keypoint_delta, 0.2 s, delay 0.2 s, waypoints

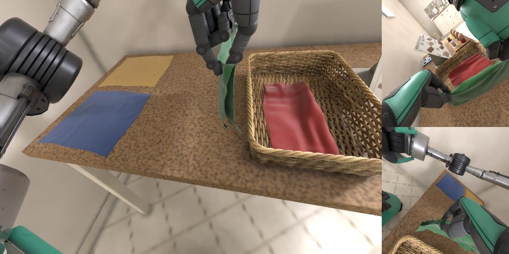R 32 113 218, 6 100 -2, -97 6 21, 0, tips 16 39 124, 17 54 125, 7 45 63, -11 43 56, -22 42 51. L 67 112 395, 6 100 -1, -98 6 20, 0, tips 16 -39 125, 21 -52 126, 6 -45 62, -10 -43 56, -22 -42 51. Base. Head 22 28. Camera 1095, -10 74 67, 99 14 0

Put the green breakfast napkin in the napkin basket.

R542487489494500501494500501t500509497i501491497m500500500r500500500l501500500 L541487488491499504500500502t500484494i498516494m500500500r500500500l501501501 B500500500
